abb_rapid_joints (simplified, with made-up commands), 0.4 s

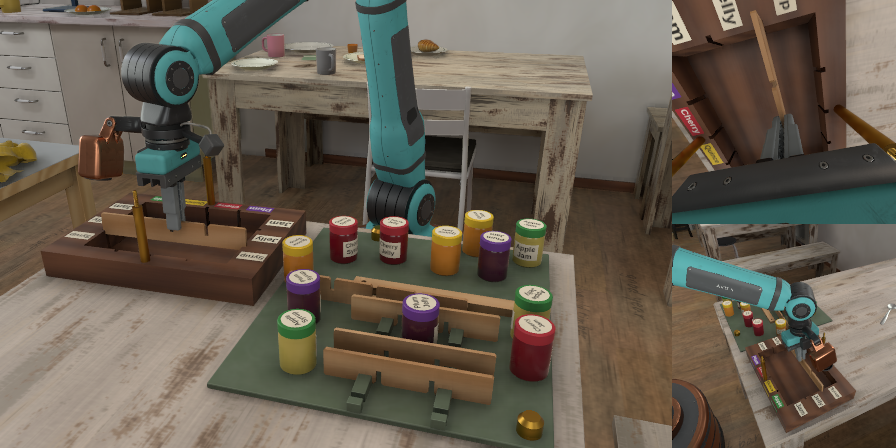R joints 12 8 104 1 66 67, 712 -138 73, 4 0 -100, 98 18 4, 3. Camera 1388 471 467, -82 -40 -42, -44 90 -1
MoveAbsJ [12.2,8.1,103.7,0.8,65.9,67.0], v10, fine, tool0;
g_MoveTo 3.5;

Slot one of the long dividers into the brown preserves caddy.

MoveAbsJ [12.0,9.0,102.8,0.2,67.8,67.4], v10, fine, tool0;
g_MoveTo 0.0;
